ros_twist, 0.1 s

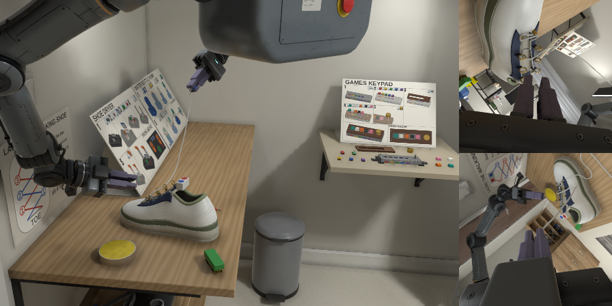R 471 -161 361, -18 81 -56, -21 -58 -78, 5. L 394 111 151, -23 -91 -34, 56 -41 72, 12. Base. Camera -542 642 648, 68 -64 -36, -68 -73 3

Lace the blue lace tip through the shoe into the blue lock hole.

right_twist: {linear: {x: 0.010, y: 0.046, z: -0.222}, angular: {x: -0.12, y: -0.02, z: -0.03}}
right_gripper: {position: 0.000}
left_twist: {linear: {x: 0.000, y: 0.000, z: 0.000}, angular: {x: 0.00, y: 0.00, z: 0.00}}
left_gripper: {position: 0.012}
cmd_vel: {linear: {x: 0.000, y: 0.000}, angular: {z: 0.00}}
